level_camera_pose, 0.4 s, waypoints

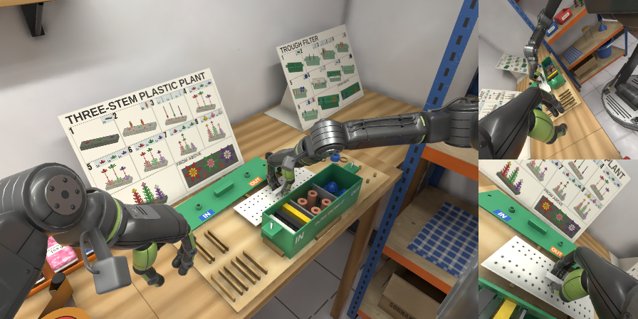R 106 574 649, 1 100 -1, -68 1 74, 10, tips 15 32 124, 24 57 126, 6 58 125, -10 40 66, -21 39 59. L -101 412 285, 1 100 0, -73 0 -68, 20, tips 15 -30 124, 24 -64 126, 6 -65 126, -10 -40 66, -21 -39 60. Base. Camera 614, 0 60 80, 100 0 0
R526643412501600499432501574010t500500500i500500500m500500500r500500500l500500500 L475603321501600500427500432020t500500500i500500500m500500500r500500500l500500500 B500500500

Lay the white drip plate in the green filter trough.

R527635412501600499432501574000t502523492i498492496m499489495r500500495l501501496 Li500501500
